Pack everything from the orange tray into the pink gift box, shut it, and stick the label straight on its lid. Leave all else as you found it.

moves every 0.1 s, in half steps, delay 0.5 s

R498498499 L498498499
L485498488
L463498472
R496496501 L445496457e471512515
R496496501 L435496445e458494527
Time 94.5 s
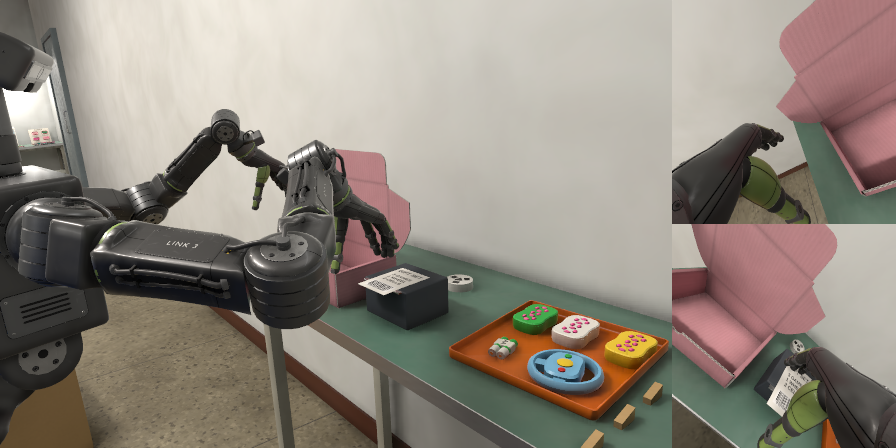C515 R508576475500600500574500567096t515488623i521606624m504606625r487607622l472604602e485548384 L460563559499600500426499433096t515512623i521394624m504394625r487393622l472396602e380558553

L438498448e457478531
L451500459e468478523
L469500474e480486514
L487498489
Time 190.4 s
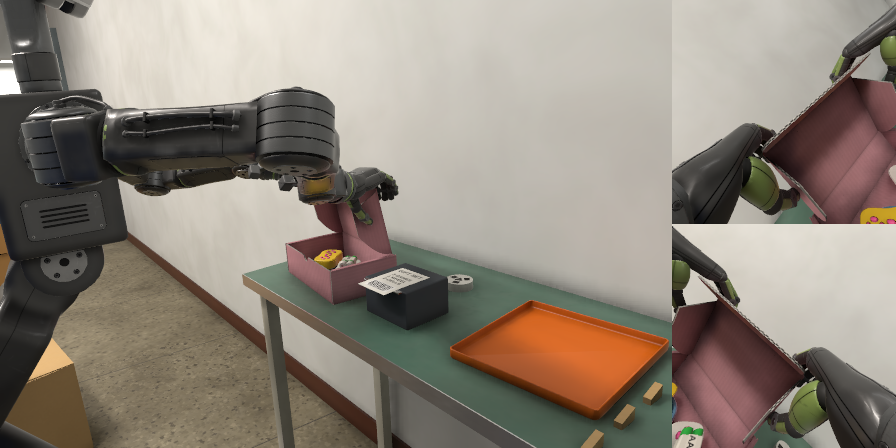C515 R517561510538578549546438563049t513515625i521579625m504580625r487580622l473582609e489511399 L494561555563578502422563499050t513486624i521421625m504420625r488420622l473418609e375547583

R483542488496500503500t503498500 L479542493500498504500
R489530491496500503500t502498500 L486528496499498506500t502501500
R495512495498500502500 L494510499
Rt501499500i500497500 L496502500t501500499
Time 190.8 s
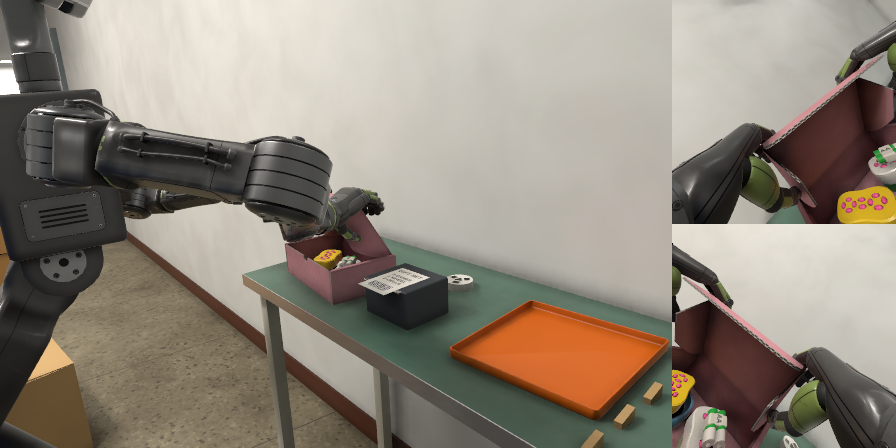C515 R510569505542570557541429557048t515516625i521580625m504580625r487580622l473582609e486523393 L487569551571570502430571499049t515485625i521421625m504420625r488420622l473418609e364559577

Lt501500499i500502500
hold
Rt500500499i499496499 L498498500t501500500
hold
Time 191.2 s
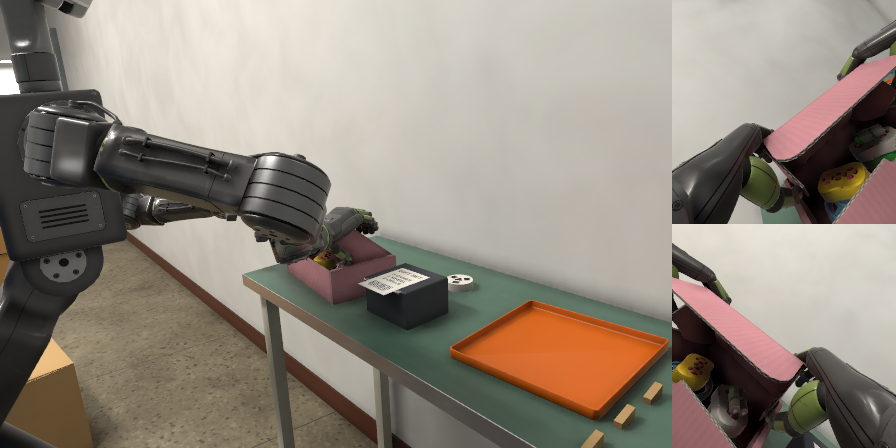C515 R506577503542571556542430557050t517515625i521581626m504580625r487580622l473582609e485527393 L483577550570571502429570499050t517485625i521419625m504420625r488420622l473418609e360563573

R499490490 L498498500t500499500i500503499
R502468470500498502500t501501500i500496500 L496498503t500497500i500502500r500505500l500505500
R497448459493496505500 L496498503t500493500i500504500m500501500
R477436469482494512500t500501501i500500501e496426465 Lt500493500
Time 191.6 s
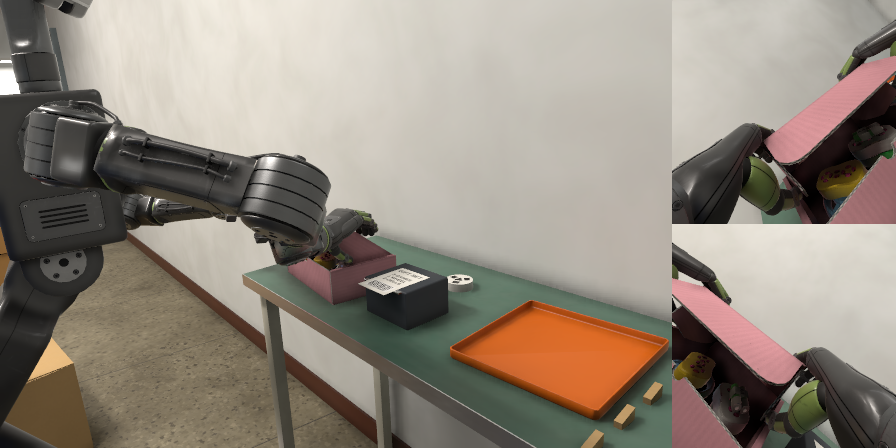C515 R506578503542572556543430558051t516514625i521581626m504580625r487580622l473582609e485527393 L482578550570572502428570498051t516486624i521419626m504420625r488420622l473418609e359563573

R458434483474494517500i500502500 Lm500502500r500502500
R450438494469496521500t499500500 Lr500502500l500501500
R446452516471502523500 L498500502t501499500i500503500
R447472554476512519500e534428603 Lt501500500
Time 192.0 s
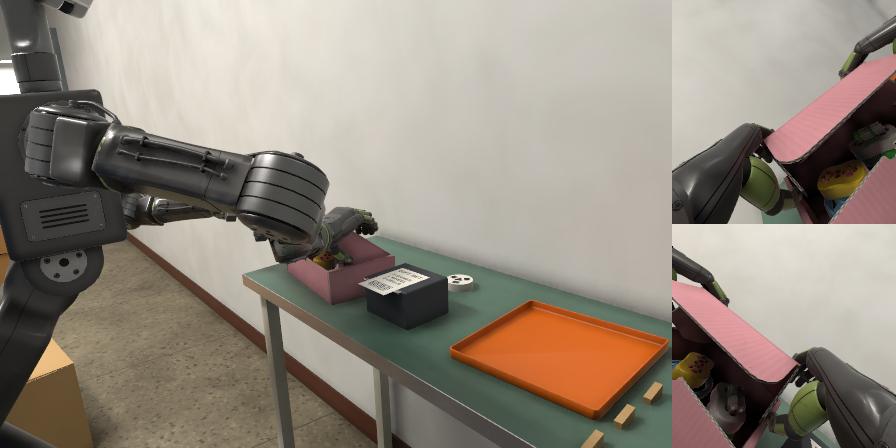C515 R506575500541572556543431558050t516513624i520578625m504580625r487580622l473582609e484525389 L482578551570572502428570498051t516486624i521419625m504420625r488421622l473419609e359563573

R450492585480520518500e536448651 Lt501501500m500499500
R454502599482526516500e524466668 Li500503500
R459508594482524514500e508480654 Lt501501500
R470514579482518516500e495488624
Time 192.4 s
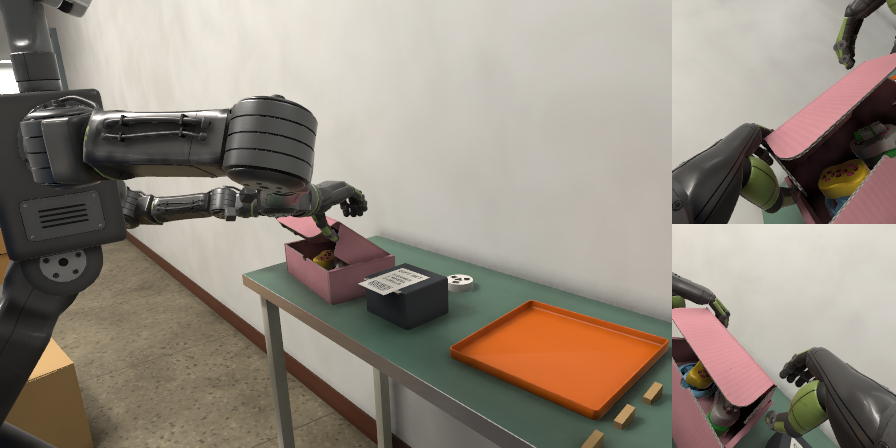C515 R499562495530585544547447570050t516514625i521578625m504580625r487580622l473582609e484508385 L482577551570572502428570498047t515482624i521419626m504422625r488425622l473423609e359563573

R485524561482512518500e491498590 L502494500502502504500
R494526548484508518500e490504567 L511484511503508512500
R498522534488506515500e490506551 L519480522504514521500
R500512516 L531486526503516529500t501501500i500500499r500494500l500494500
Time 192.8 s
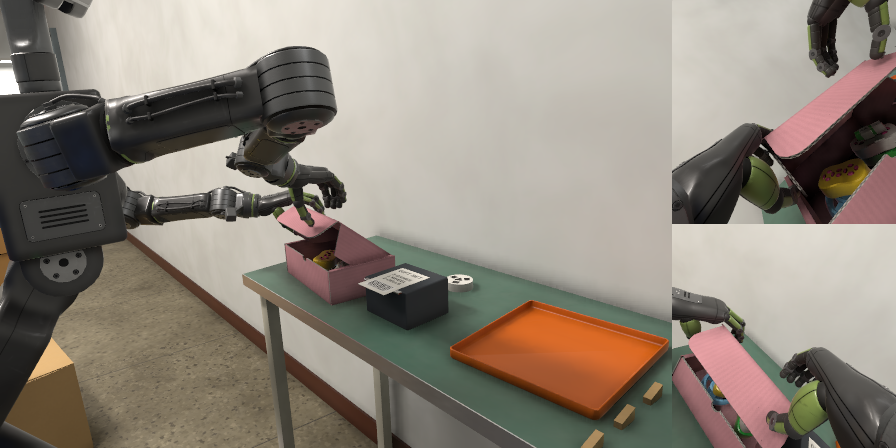C515 R489560510522594526563466570050t515514624i521579625m504580625r487580622l473582609e491496413 L482578551570572502428570498048t514483624i521419626m504421625r488426622l473424609e359563573

L539494525504516533500
R498500498500500500500t501502501i501500501 L544500519506518533500t500501500i500499500l500496500
Rt502503501 L543504515504518531500l500499500
L537502514503514525500
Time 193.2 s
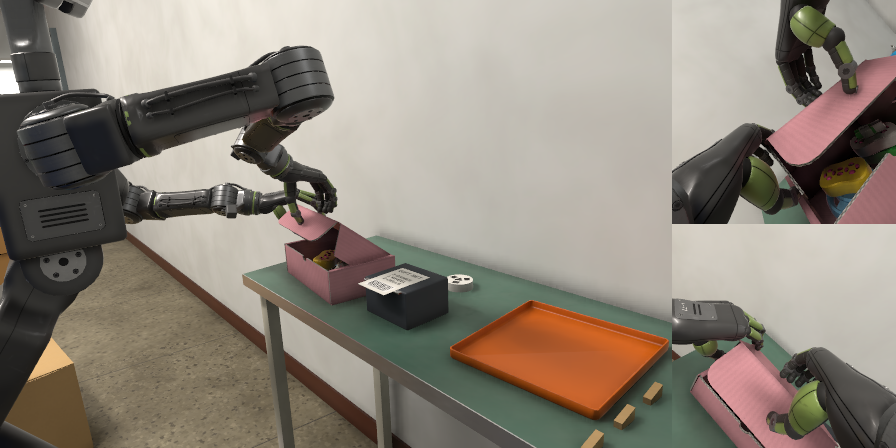C515 R484564524512599510573484566051t514513624i521579625m504580625r487580622l473582609e489495435 L483577552566575501425566501049t514485624i521421626m504421625r488426622l473424609e361558578

Rt502503500 L529500511504510521500
Rt502504500 L527504511504508521500
L531508514503510523500
L535514512503512523500
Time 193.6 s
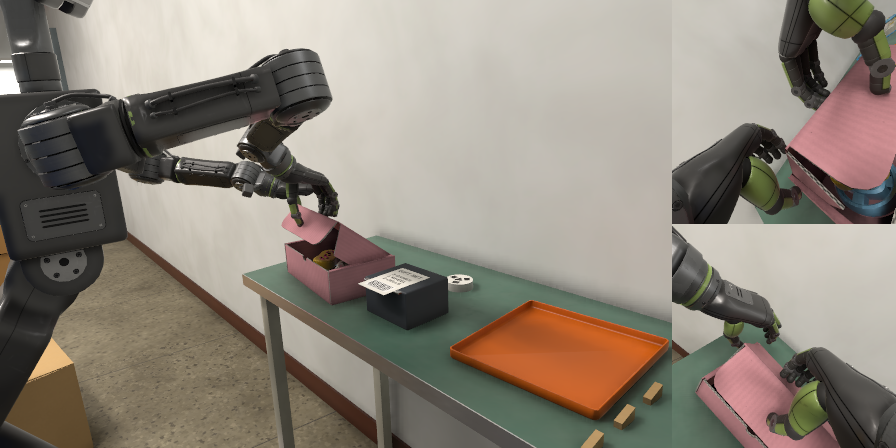C515 R484566527509599507575489565052t514512624i521579625m504580625r487580622l473582609e488495439 L490577558547588496413547513049t515485624i521421625m504421625r488421622l472418609e376535588

L528526503502512520500
Rt502504499 L510550497501508512500
L497560496
Rt501504499i500499499 L485550492500500500500e498524496
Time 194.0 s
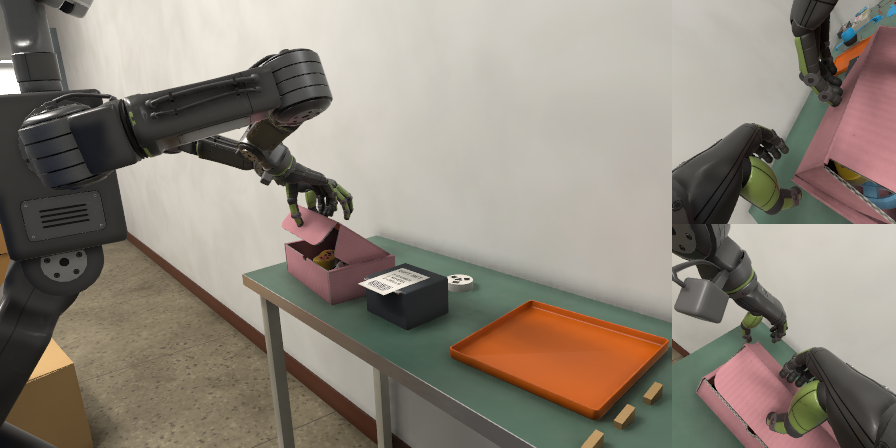C515 R484566527509599507575489565051t515513625i521580626m504580625r487580622l473582609e488495439 L497578562531595495408531522050t515485624i521420625m504421625r488420622l472418609e391516588

L483528490500500500500e498508500
L489510493
Rt500502500
R500498498
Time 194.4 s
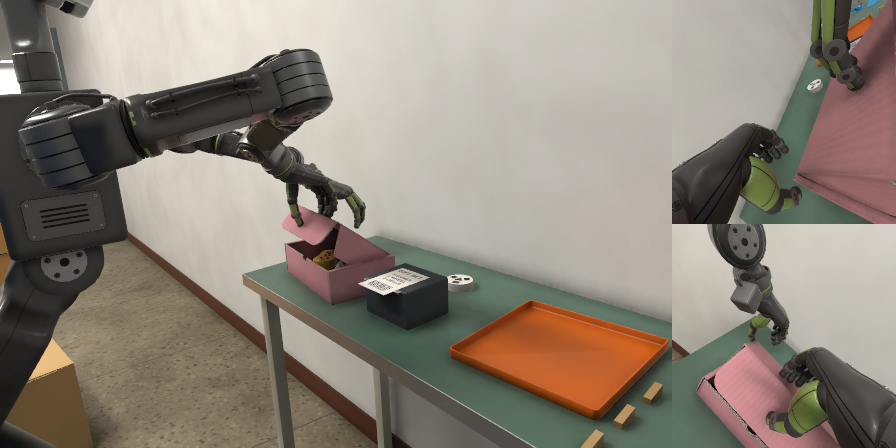C515 R484566527509599507575489565051t515514625i521580626m504580625r487580622l473582609e488495439 L503585563517598495406518530050t515485624i521420625m504421625r488420622l472418609e401519582

Ri500498500
R500500498504500497500t499501500i500500501m500495500r500495500l500496500 L496498498
R500504500512502487500t499500500 L494500497500502500500
R500508500517502480500m500495500r500495500l500496500 L492500497
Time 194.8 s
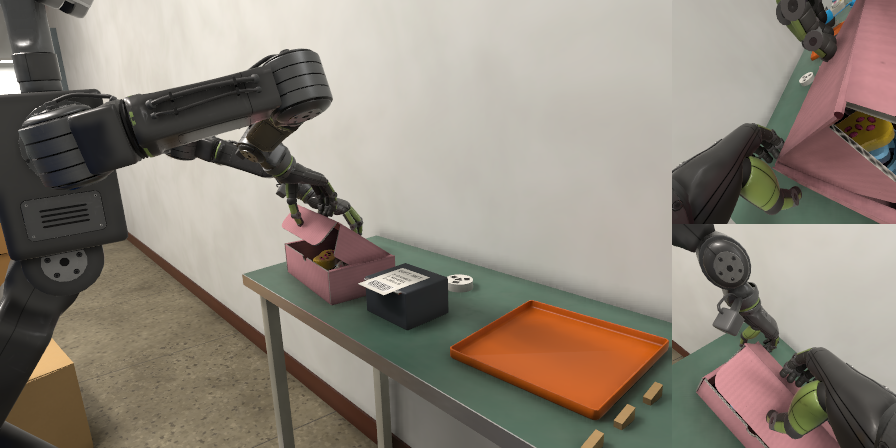C515 R484566527509599507575489565049t516515624i521580625m504580625r487580622l473582609e488495439 L500593562517598495406518530050t515485624i521420625m504421625r488420622l472418609e400522582

R500508500519500478500t500504500i500498500m500501500r500497500l500496500
R500508498521500476500t501508500i500496500m500501500
R500510498521500474500e501528508
R500510500521500476500t501507499i500496499m500498499r500498500l500498500
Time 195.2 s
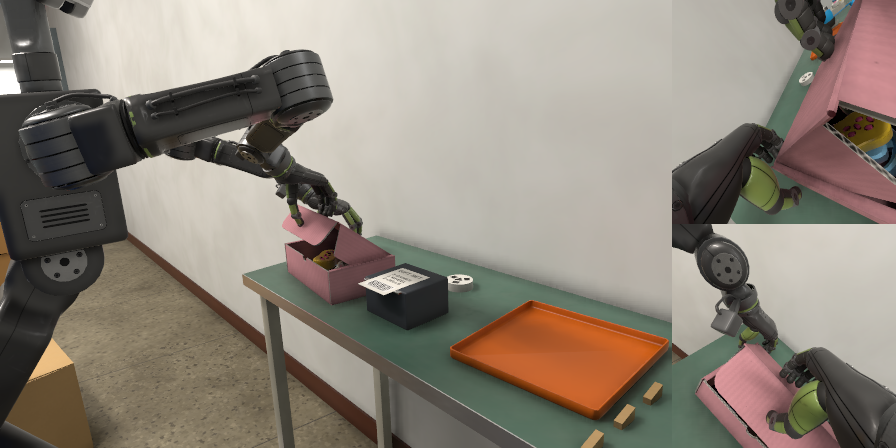C515 R484566527511599509575485565049t516514624i521580625m504577625r487577622l473580609e488496439 L500593562517598495406517530050t515485624i521420625m504421625r488420622l472418609e400522582

R500506502518500480500t501506499i500496499m500497499r500497500l500497500
R500506500516500482500m500497500r500497500 L498498498i500501500
R500506500516500482500t501505500
R500506500514500486500 Li500501500
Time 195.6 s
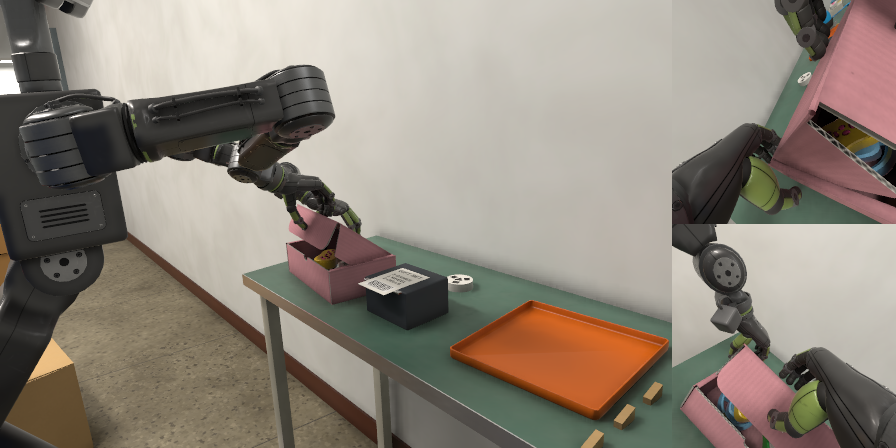C515 R485568528527593523571464561044t515518624i521577626m504576625r487573622l473575609e489501439 L499593562517598495406518531050t515485624i521420625m504421625r488420622l472418609e399522582

hold
Ri500498500
R500500500t501502500 Li500502500
hold
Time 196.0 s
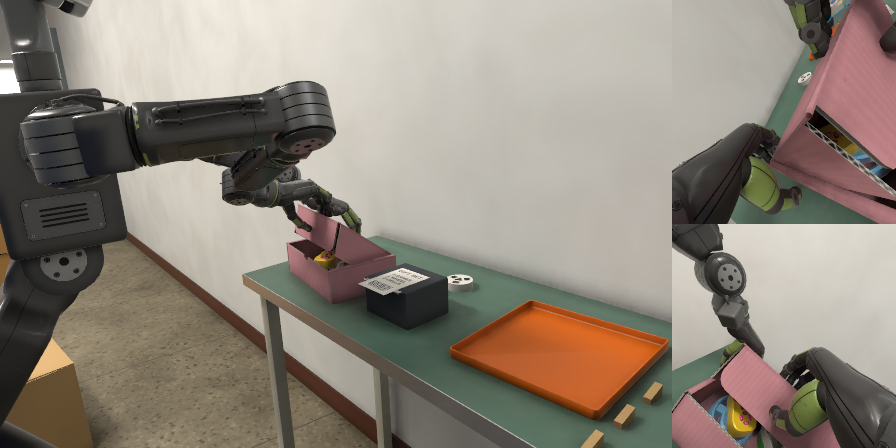C515 R485569528540585535564447555037t514522623i521574625m504573625r488570622l473573609e489506440 L499593562517598495406518531050t515486624i521420625m504421625r488420622l472418609e399522582

R498506500503500494500t501501500i500499500
R492520497512502485500t501500500e494532517
R488532497519504478500t501499500i500501500e489552527
R486536496519502476500t501498500m500501500e486574518
R486538496519502476500e485586504
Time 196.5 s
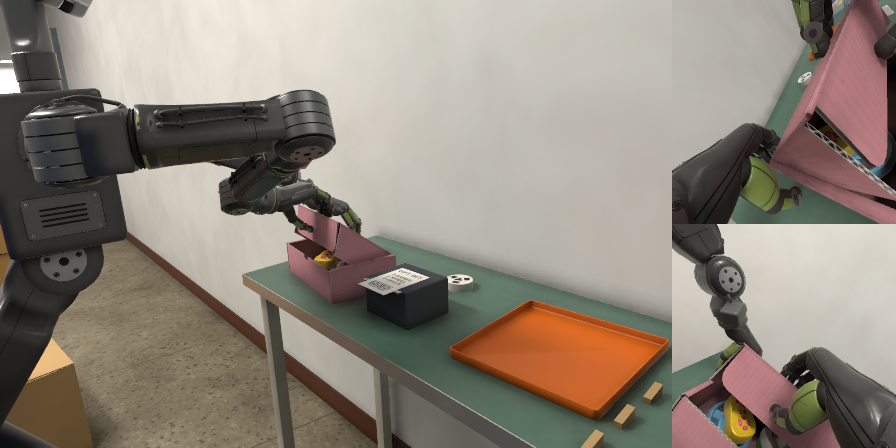C515 R486569528544581538562442553035t514523624i521574625m504573625r488570622l473572609e489510441 L499593562517598495406517530050t515486624i521420625m504421625r488420622l472418609e399522582

R489540495519502476500t502502500i500498500e482586500
R491532495517500480500t502505500i500497500m500499500r500499500e482570498 Li501502499
R494516497509500489500t502506500m500498500l500498500
R498506498i500497500m500497500
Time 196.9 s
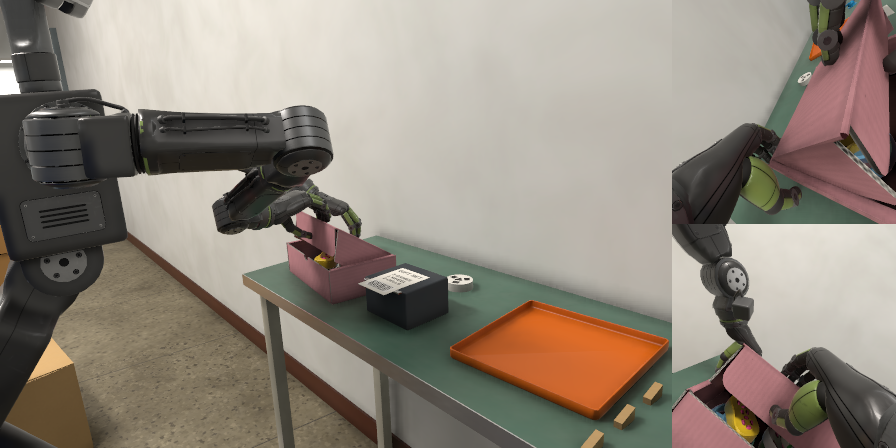C515 R484572528552574543556432547036t514522624i521574625m504573625r488570622l473572609e488515444 L499593562517598495406517531050t515486624i520420626m504421625r488420622l472418609e399523582

Ri500496499r500498499
Li501502500
R500500498498500504500t501503500i500498500m500498500r500499500 L502488500
R498498498488500515500t500501500i500500501m500501500r500500501e506498481 L515466508500502500500
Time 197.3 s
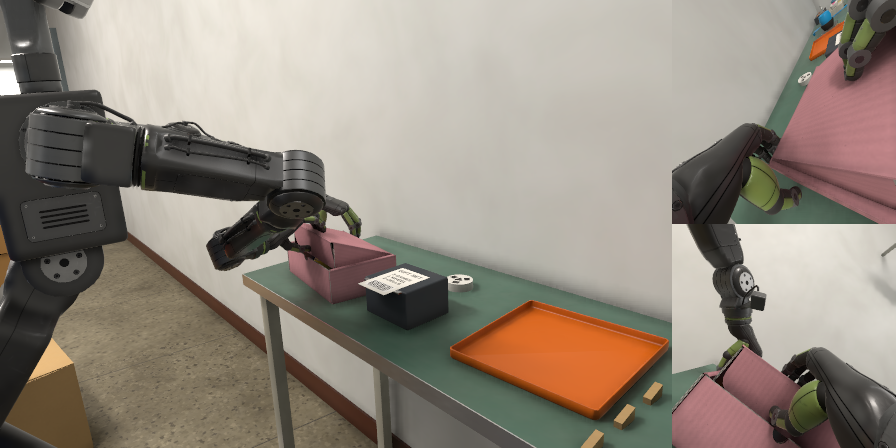C515 R482579528563558551544419537038t514521624i521575625m504574625r487570622l473572609e484532444 L499593562517598495406517530050t515486624i520420625m504421625r488420622l472418609e399523582

R498496498481500524500t500498500i500502500m500502500r500502500l500502500 L514440514500504500500i500502500
R498496496479498528500t500497500i500504500m500504500r500504500l500505500 L488420517502504502500i500500501
R497496496479498528500 L453418521503504504500i499499500
R495498495477500527500 L428428528503506506500i499499500e437450535
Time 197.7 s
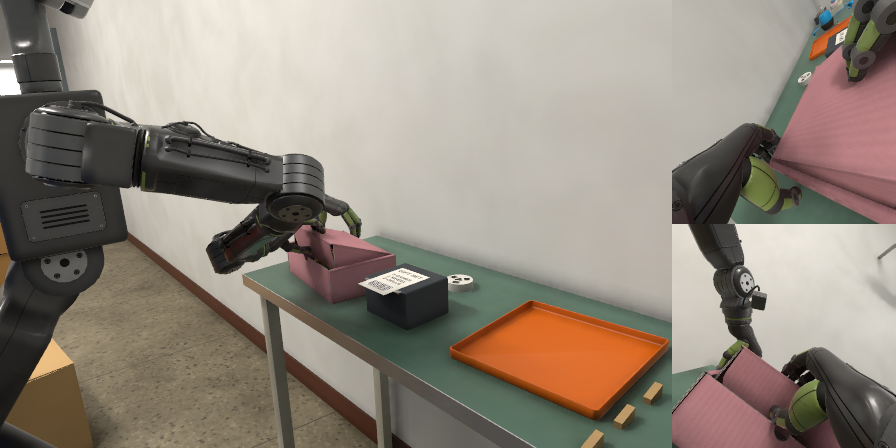C515 R482580527564557552543418536036t514522624i521574625m504573625r487570621l473571609e484534444 L499593562516598495406517530050t515486624i521420625m504421625r488420622l472418609e399523582

R495506495477500527500r500501500 L420446531501506506500e432460532
R493514495479500528500 L430460526501504506500e443476523
R491522495481500526500 L452474516501504506500
R493524495486500516500i500499500 L479484506
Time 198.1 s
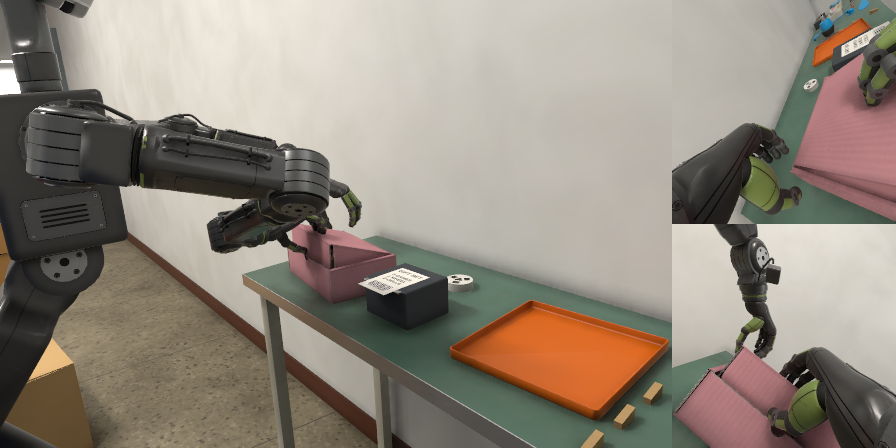C515 R481579527552574543556432547044t515518625i521578626m504577626r487574622l473574609e486531440 L499580566515599495407516533049t515486624i522422625m504421625r488420622l472418609e398518584

R495528495493500509500m500497499 L494494499
R497526496495500505500m500496499
R497518496i500499500m500495499
R497510496
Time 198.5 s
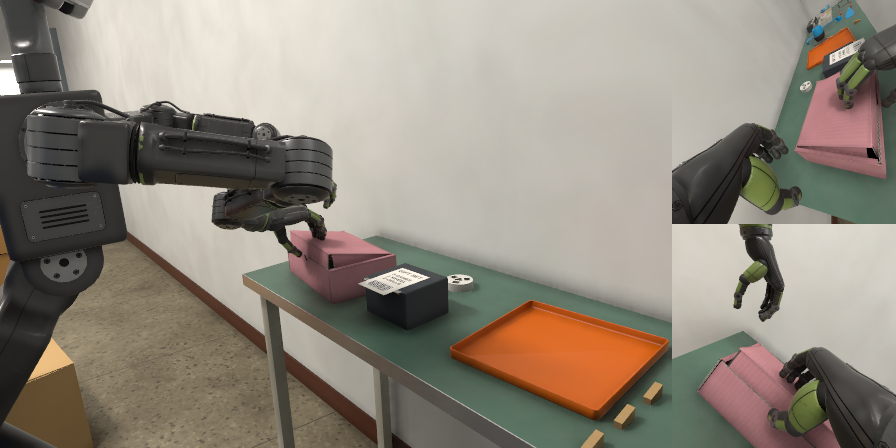C515 R479582526536589529568454557047t514518624i521580626m504580626r487575622l473575609e488526438 L483569572511599496408512537049t515486624i521421625m504421625r488420622l472418609e384509591

R497506496500500502500i500499500
Rm501494500
hold
Ri500498500m501493500
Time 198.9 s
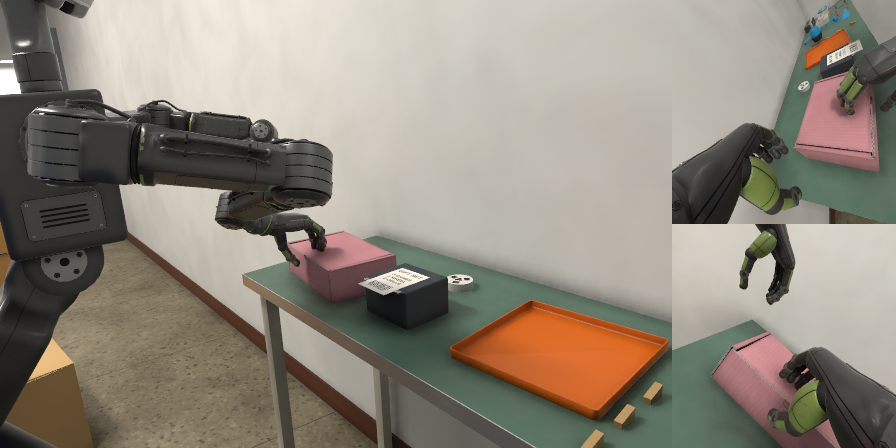C515 R478588525530592524571462559047t514518624i521579626m504580625r487575622l473575609e487527438 L482568573510599496408511537049t515486624i521421625m504421625r488420622l472418609e382509591

R498504498m501492499 Lt500496500i500503500m500503500r500504500l500503500
R498480496i500499500 Lt500495500i500505500m500509500r500505500l500510500
R501450492500500500500m501491499e509470491 Lt500495500m500504500r500505500
R518432470507504491500t500499500m500499500r500503500l500504500e513462473 Lt500496500i500504500m500504500r500505500l500504500
R531436443512508485500m499504501e516468448 Lt500496500i500504500m500503500r500505500l500502500
R536452436514508484500e511484439 Li500504500r500504500
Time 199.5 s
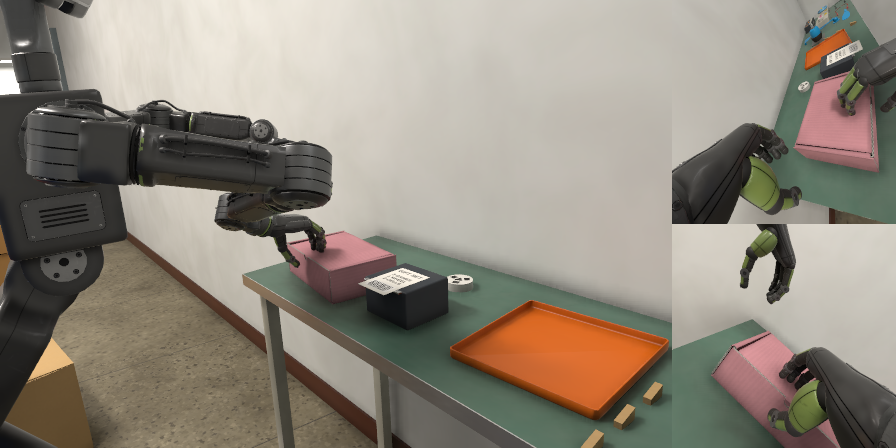C515 R478588525530592524571461559046t514518624i521578626m504580625r487575622l473575609e487528438 L481568573510599496408511537049t515486624i521421625m504421625r488420622l472418609e382509591

R531470445512508485500e506496450 Lt500499500i501500500m500499500
R518486468507506489500m500502500e503500472 Lt500495499i500502500m500501500
R505496489t501500500m500501500 Lt500498500
Lt500496499m500501500
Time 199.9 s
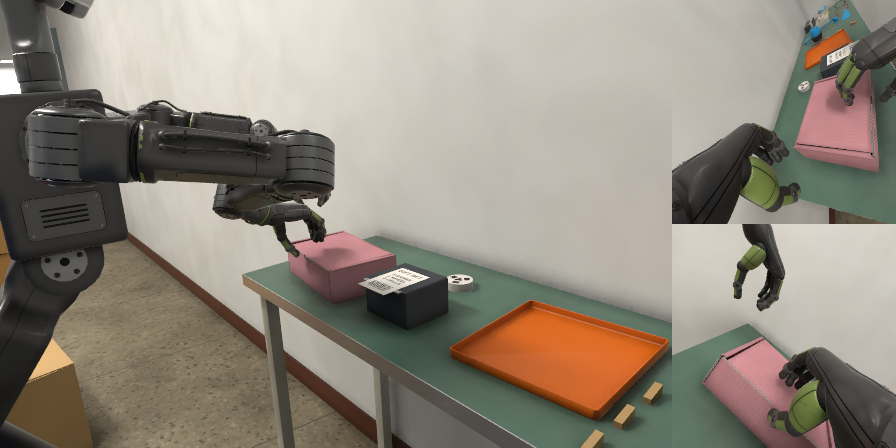C515 R478581524531592525571461559042t514518624i521577626m505572624r487575622l473576609e489523435 L482569573510599496408511537039t515481624i521426625m504427625r488425622l472427609e382509591

Lt499500500m500501500
Lt500496500i500502500
Rt500498500i500503500m500501500r500499499 Lt500491498i500504499m500502499
Rt500490501i501511501m500507501r500492498l500497500 Lt501486497i500507499m500504499
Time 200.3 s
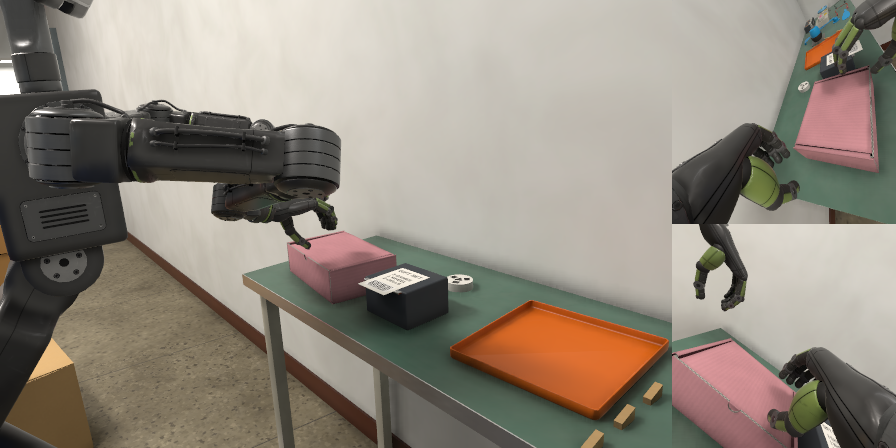C515 R486573512542585530569448550045t514517624i521577626m504576625r487578622l473579609e491521425 L482568573510599496408511537034t515478624i521429625m504429625r488430622l472428609e382509591

Rt500480501i502520501m501517501r501472482l503479494 Li500506499
Rt500477499i502520499m502524500r502465462l506461475
Rt500481497i502517497m502522499r503473451l505465458
Rr501490464l502482460
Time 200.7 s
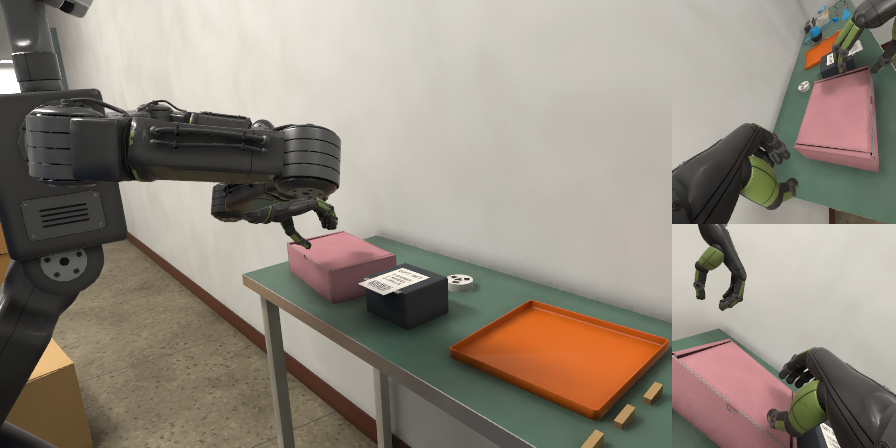C515 R486572512543585531569447550045t515517624i521577626m504577625r487578622l473579609e491521425 L482568573510599496408511537028t515474624i521431625m504431625r488430622l472428609e382509591

Rr501499483l501497478
Rl500501491
Rr500500498
Rl500501497 Lt499515504i500492502m500496502
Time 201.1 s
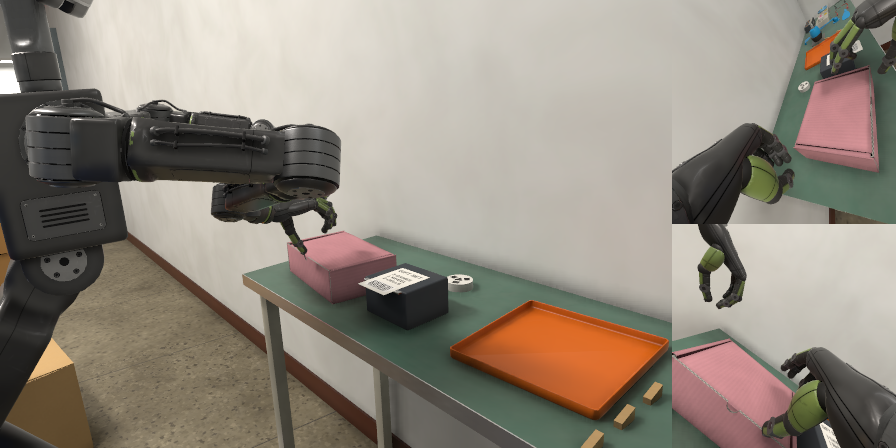C515 R486572512543585531569447550074t515502626i523593627m505589627r488558611l475565606e491521425 L482568573510599496408511537010t516462621i521438624m504434624r488430622l472428609e382509591

hold
Lm500497501
hold
Lt500502500
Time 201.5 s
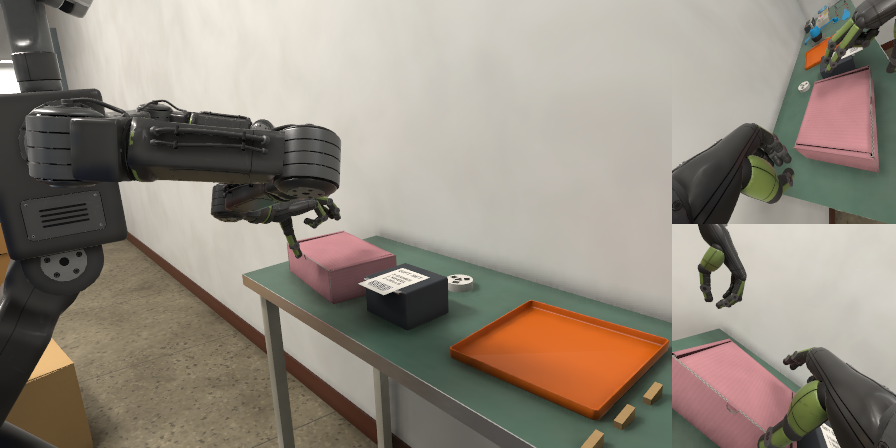C515 R486572512543585531569447550096t515488623i524606624m506607625r490540567l479538563e491521425 L482568573510599496408511537009t516460621i521439624m504435624r488430622l472428609e382509591

hold
hold
hold
R508492469507500493500t500508502i500494501m500495500 L507500491502508502500
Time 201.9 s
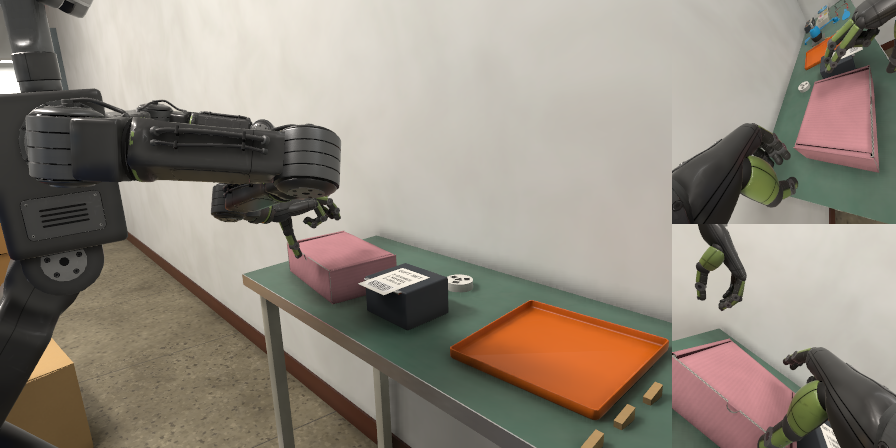C515 R486572512543585531569447550096t515488623i524606624m506607625r490540566l478539560e491521425 L482568573510599496408511537028t515474625i521431626m504431626r488430622l472428609e382509591

R517486440512500485500t500518502i500484501m500488500 L518502486504518502500
R526484418515500480500e498498419 L524504481505526505500
R529482409517502476500t500511500i500488500m500489500e495492409 L527506477505530507500
R529480405519502474500t500509500i500488500m500488500 L529506477503530506500
R527482405519500474500t500511500i500487500m500488500e466518379 L529506479503530504500
R527488407517500476500t500512500i500488500m500488500e451526369 L527506479503530504500
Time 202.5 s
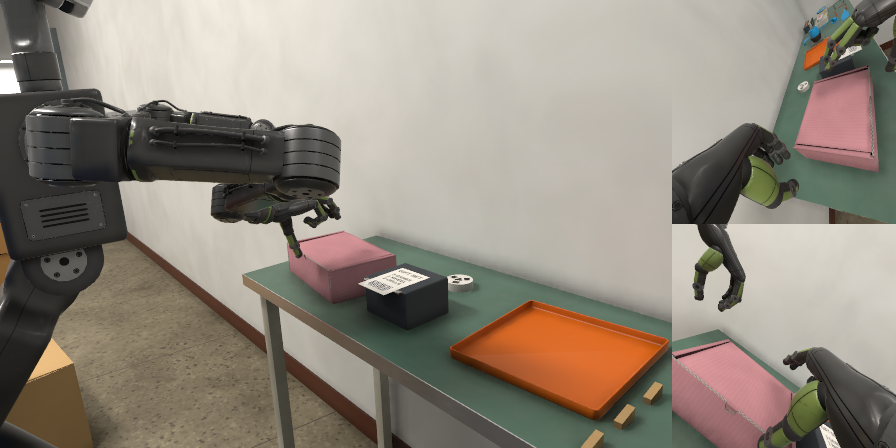C515 R486572511544584531568446549096t515488623i524606624m506607625r490540566l478539560e491521422 L482568573510599496408510538030t515476625i521431626m504431625r488430622l472428609e383509591

R529492405517502476500t500510500i500488500m500488500e445516385 L525504479505528505500
R531506407515502480500t500509500i500489500m500488500e443508401 L520504482503524504500
R528522415510500487500t500509500i500495500m500488500 L514502488502518502500
R522528434505500493500t500503500i500496500m500494500 L507500495
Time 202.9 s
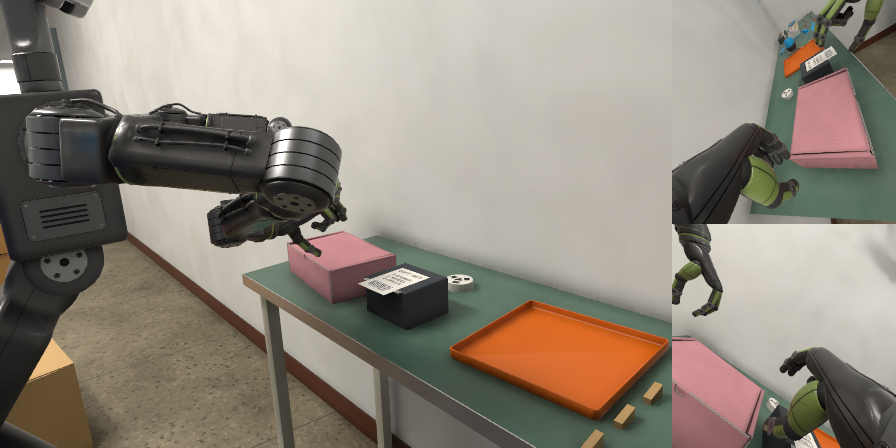C515 R494567491559570541557428540066t515507625i524586625m506590626r490540566l478539560e489521402 L488570568504600498419505558030t515476625i521431626m504431625r488430622l472428609e394512587

R513526455t500504500m500495500 L500498500
R507514479t500505499i499496500m500498499r500500499
R501502494t500502500i500499500m500499500r500501500
Rt500501500m500499500
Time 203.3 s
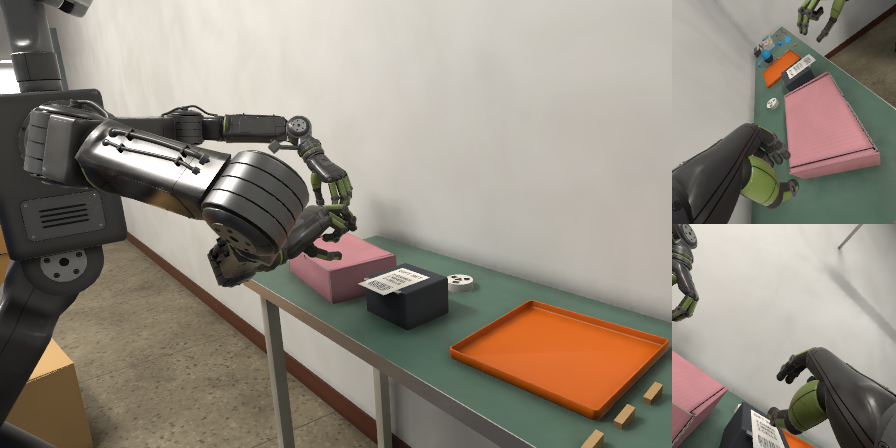C515 R500566473569555548545416531040t515519625i524572625m506577626r490540566l478539560e477525376 L493572565501600500431501573030t515476625i521431626m504431625r488430622l472428609e406514579

Ri500501500
Ri500501500
hold
hold
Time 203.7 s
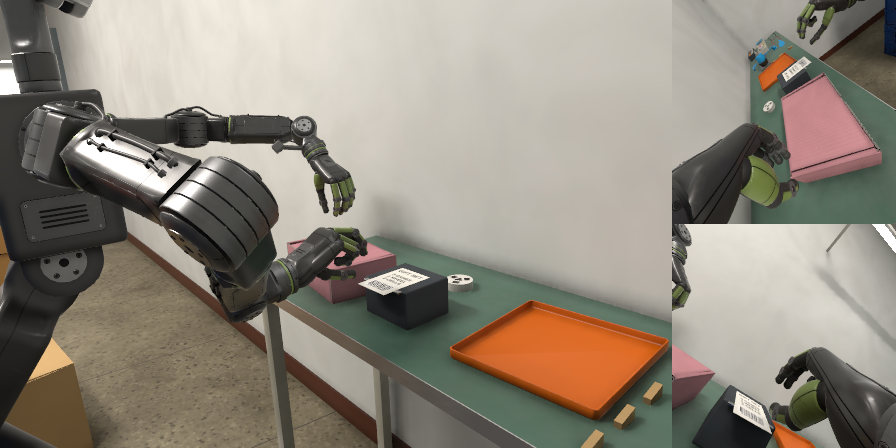C515 R505572460571550550541413528025t515526625i524566625m506567625r490540566l478539560e472524368 L495572563500600500436500577030t515476625i521431626m504431625r488430622l472428609e408515578

R498496504 L496498502
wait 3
R502524504
R507552507500500498500
R513564512
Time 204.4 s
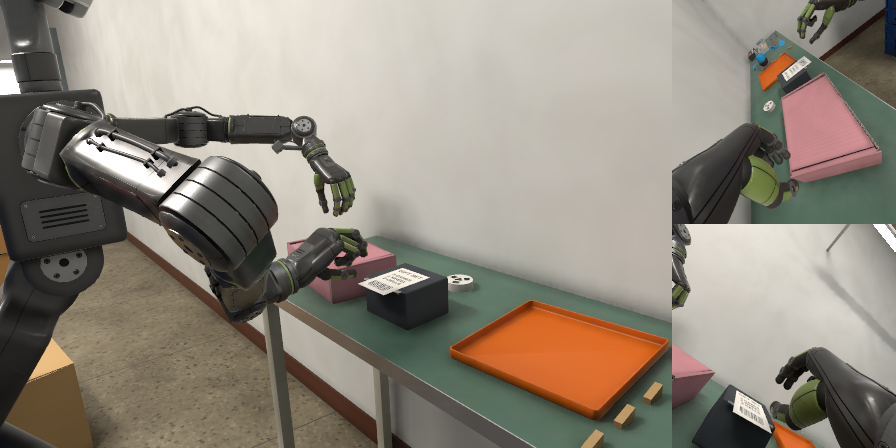C515 R505572460571550549542414528024t515527625i524566625m506566625r490541566l478539560e472524369 L495572563500600500436500576030t515476625i521431626m504431625r488430622l472428609e408515578

R516560516498502498500
R522540519
R524516519
R524502519
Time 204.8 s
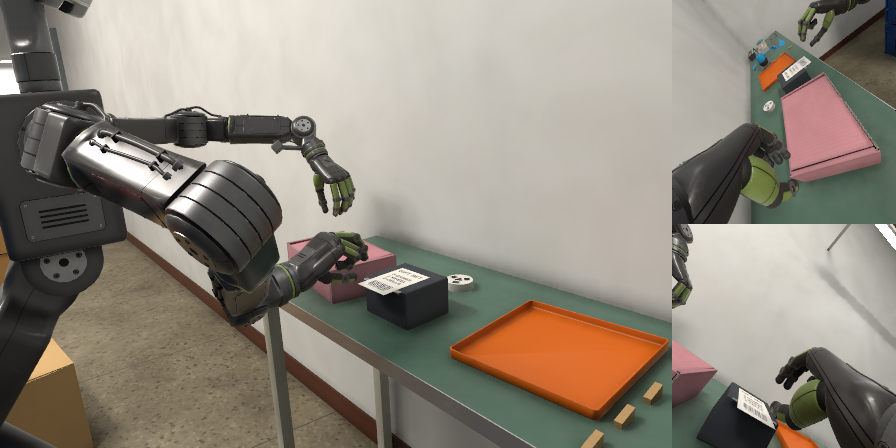C515 R505576461571550550541413528024t515527625i524566625m506566625r490541566l478539560e473525370 L495572563500600500436500576030t515476625i521431626m504431625r488430622l472428609e408515578

R520498517
R511496509
hold
R498496500
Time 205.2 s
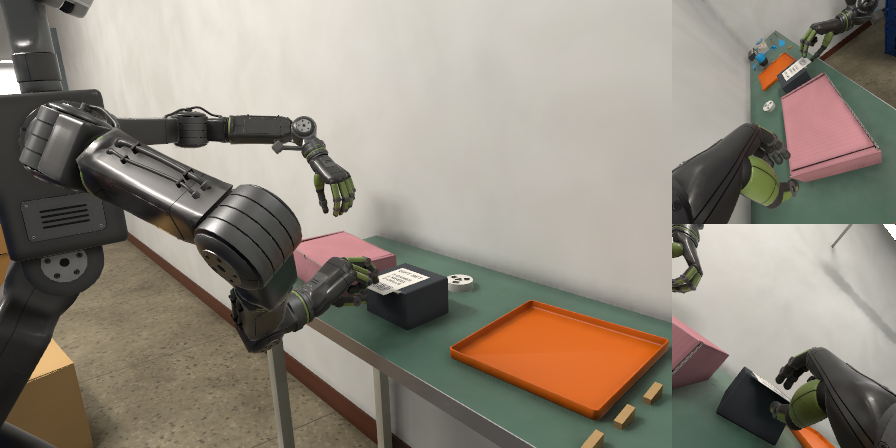C515 R510587464572549549540413528024t515527625i524566625m506566625r490541566l478539560e476533378 L495572564500600500436500576030t515476625i521431626m504431625r488430622l472428609e408515578

hold
hold
hold
Rt500506500i500495500m500495500
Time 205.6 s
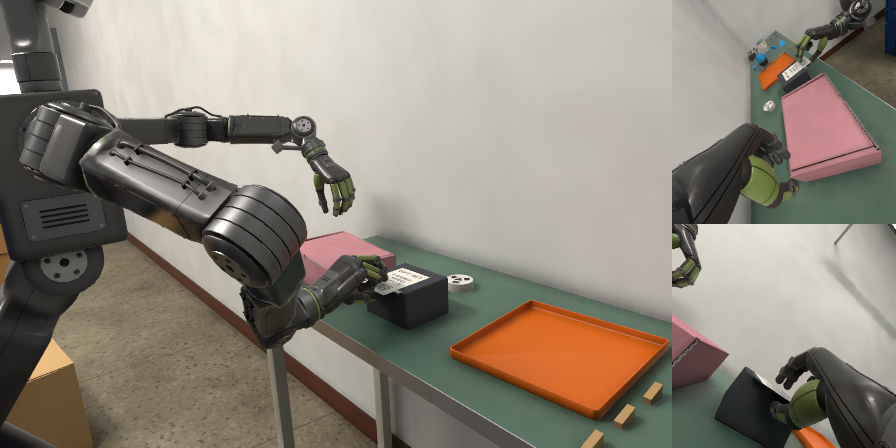C515 R514587467572550549541413528024t515527625i524566625m506566625r490541566l478539560e477534381 L495572564500600500436500576030t515476625i521431626m504431625r488430622l472428609e408515578

hold
Rt500506500i500494500m500495500
Rt500506500i500494500m500495500
Rt500505500i500494500m500495500
Rt500506500i500494500m500495500
Rt500506500i500494500m500494500
Rt500506500i500494500m500494500
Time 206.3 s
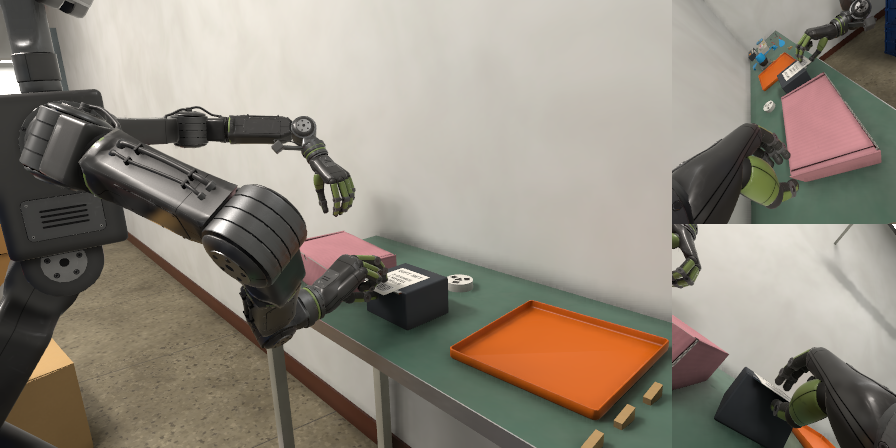C515 R514587467572550549541413528016t515531625i524563626m506562626r490541566l478539560e477534380 L495572564500600500436500576030t515476625i521431626m504431625r488430622l472428609e408515578

Rt500506498i499496498m500498498
Rt501513494i498493496m500495496r500500498l501500498
Rt502520491i497489495m499491494r500500497
Rt503520492i497488495m499490495l501500497
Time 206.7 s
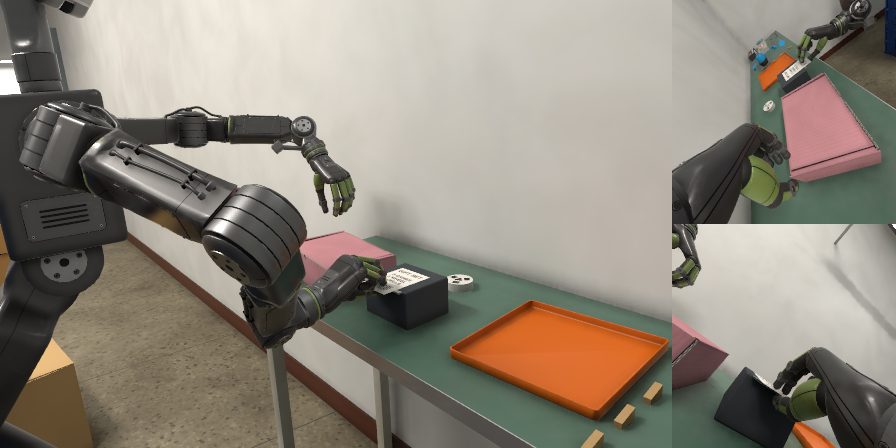C515 R514587467572550549541413528004t515537625i524556626m506557626r490541566l478539560e477534380 L495572564500600500436500576030t515476625i521431626m504431625r488430622l472428609e408515578

Rr500500497
R492490497500500502500r500500497l501500497
R485468492t502518492i496488495m499490495
R474444485500498502500r500500497l500500498e490464465
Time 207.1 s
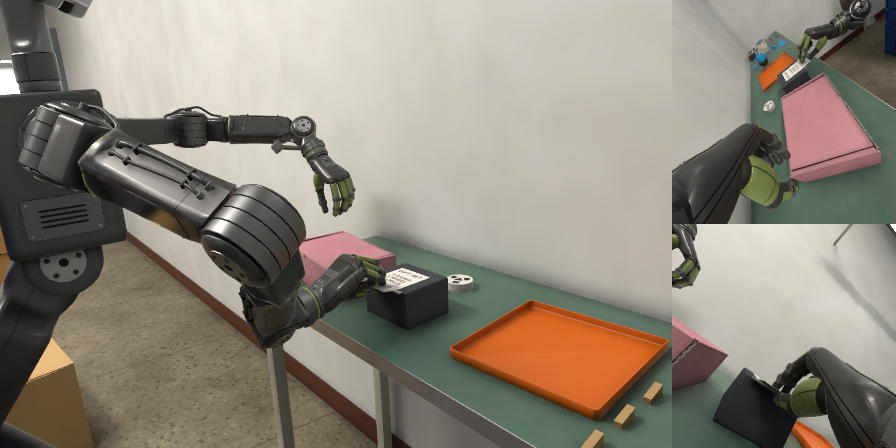C515 R514586467572549549540413528000t515540625i524554626m506555626r490541566l478539560e477533380 L495572563500600500436500576030t515476625i521431626m504431625r488430622l472428609e408515578

R468422478i497488495l500500498e483452454
R467410486
R466408502500502500500t503516493r500501497l500501498
R466424532
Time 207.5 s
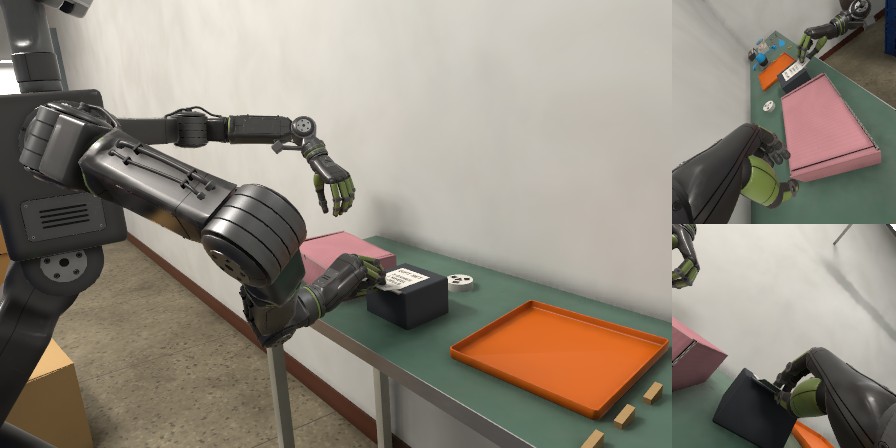C515 R514586467572549549540413528000t515543624i525554626m506554625r490541562l479539557e477533380 L495572564500600500436500576030t515476625i521431626m504431625r488430622l472428609e408515578

R471456571500504500500e541514559
R476484598500506500500e560536602
R479498606500506500500r500501499l500501499e556542621
R479504604500508500500e542546624
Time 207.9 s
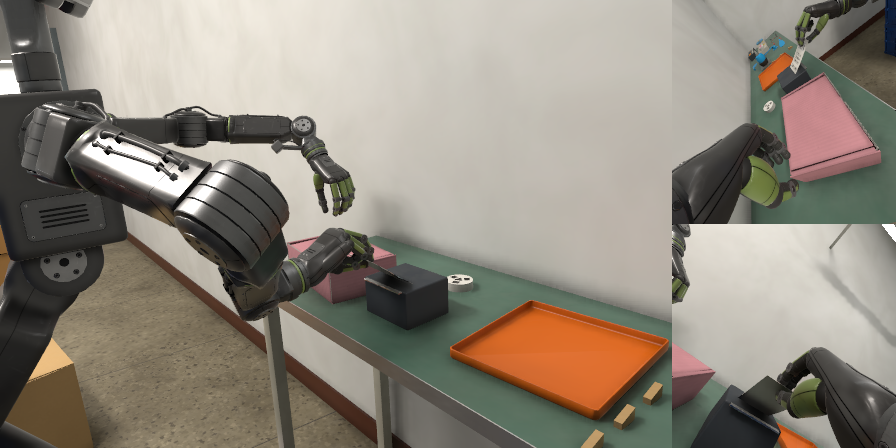C515 R508570463571550549542414528000t515544623i523554626m506554625r490540559l479539553e473524371 L495572563500600500436500576030t515476625i521431626m504431625r488430622l472428609e407515578

R478502604500508500500e529542624
R478502604500506500500r499501499e516538623
R480500602500506500500e504532619
R482502603500506500500e494528614
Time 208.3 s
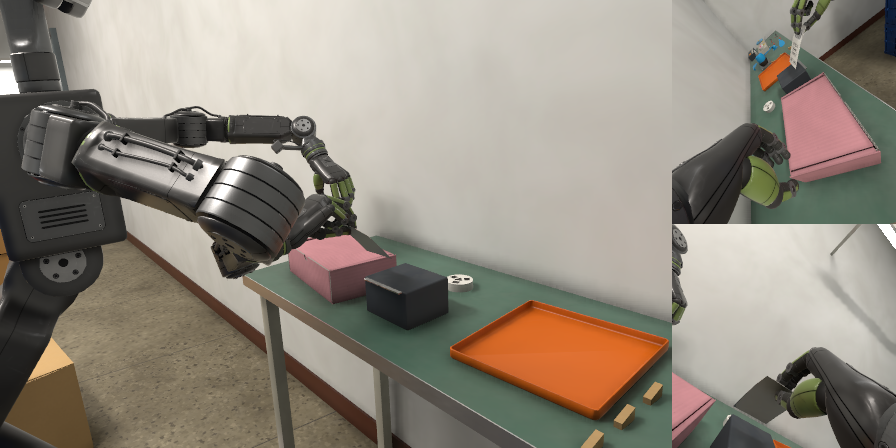C515 R502560477572551547543414527000t515544623i524553625m506554625r490541557l479540552e480526381 L495572563500600500436500576030t515476625i521431626m504431625r488430622l472428609e408515578

R482504603500506500500e487524613
R483502591500506500500e480522596
R485500573500504500500e481514576
R489498545
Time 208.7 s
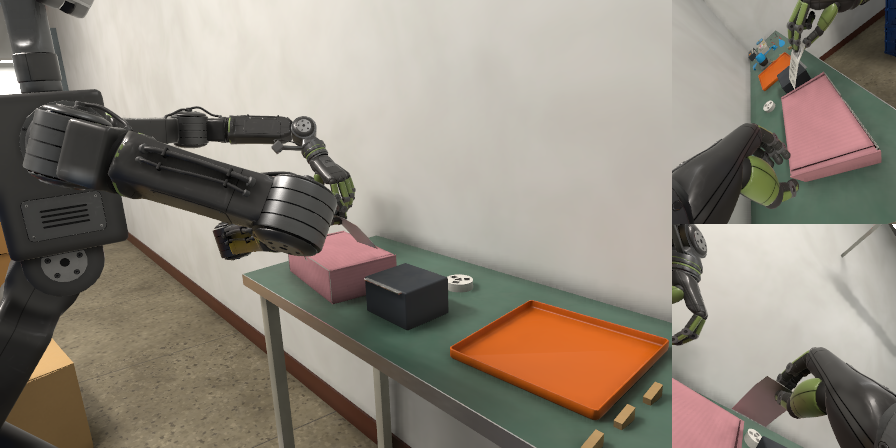C515 R498561500575551543544414525000t515544623i524553625m506554625r490542556l478541551e486536408 L495572564500600500436500576030t515476625i521431626m504431625r488430622l472428609e408515578

R494496515 L498496498
R498498500
hold
hold
